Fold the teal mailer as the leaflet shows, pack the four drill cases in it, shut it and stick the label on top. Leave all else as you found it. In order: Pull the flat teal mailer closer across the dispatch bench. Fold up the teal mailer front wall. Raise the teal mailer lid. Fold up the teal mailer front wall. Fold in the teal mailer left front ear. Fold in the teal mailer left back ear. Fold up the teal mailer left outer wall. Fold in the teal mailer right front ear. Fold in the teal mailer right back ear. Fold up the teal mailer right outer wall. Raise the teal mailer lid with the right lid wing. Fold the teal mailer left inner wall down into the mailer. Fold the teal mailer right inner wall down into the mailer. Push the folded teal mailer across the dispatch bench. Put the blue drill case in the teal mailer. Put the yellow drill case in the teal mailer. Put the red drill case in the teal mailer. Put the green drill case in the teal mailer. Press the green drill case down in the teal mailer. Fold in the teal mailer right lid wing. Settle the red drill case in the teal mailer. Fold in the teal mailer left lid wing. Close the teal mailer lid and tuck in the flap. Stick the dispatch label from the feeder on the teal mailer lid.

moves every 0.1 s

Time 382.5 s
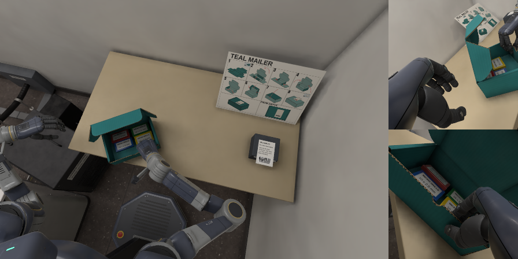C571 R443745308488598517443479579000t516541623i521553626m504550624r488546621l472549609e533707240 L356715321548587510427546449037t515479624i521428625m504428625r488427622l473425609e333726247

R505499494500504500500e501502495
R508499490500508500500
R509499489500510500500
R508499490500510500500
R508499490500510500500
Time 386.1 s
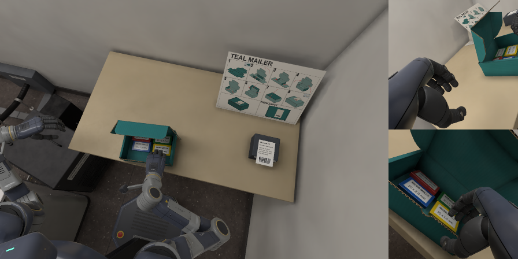C571 R457734293499598520496480598038t515520624i521573625m504573625r487573621l473575609e521726222 L356715321548587510427546449037t515479624i521428625m504428625r488427622l473425609e333726247

R512464495498490499500t500498500i500502500m500503500r500502500l500503500e509492511
R518475494498486499500i500502500r500502500
R522484494498483499500t500497500i500503500m500503500r500503500l500503500
R523489495498482499500
R522490494498481499500t500496500i500503500m500503500r500503500l500503500
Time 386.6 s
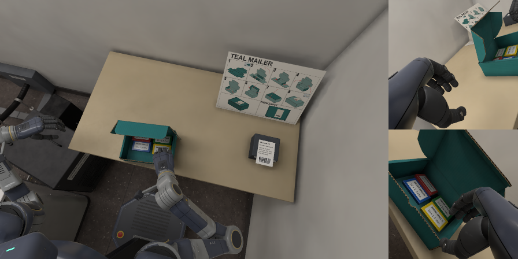C571 R468723290496599516466484593044t515518624i521576625m504577625r487577621l473579610e531717218 L357715320548587510427546449037t515479624i521428625m504428625r488427622l473425609e333726247

R522491494498481500500 L500499499
R522491495497481500500t500496500i500503500m500503500r500504500l500503500
R522490495497481499500
R521489496498481499500t500497500i500504500m500503500r500504500l500503500
R521488497499482500500
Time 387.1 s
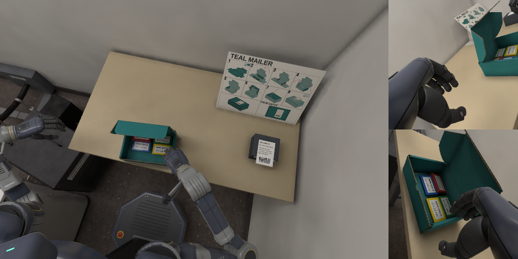C571 R480717288493599510435488575054t515513624i521581625m504581625r487582621l473584610e541706209 L357715321548587510427546449037t515479624i521428625m504428625r488427622l473425609e333726247

R520487499501482502500t500497500i500503500m500503500r500503500l500503500
R518484504504482504500i500502500m500503500l500503500
R515482509506483506500t500497500i500503500m500503500r500503500l500503500 L503498499501501499500t500504500i500496500m500496500r500496500l500496500
R511481514509486508500t500497500m500503500 L520489502506505498500
R508480518511489509500t500497500i500503500m500503500r500503500l500502500 L538479506511510496500i500496500m500496500
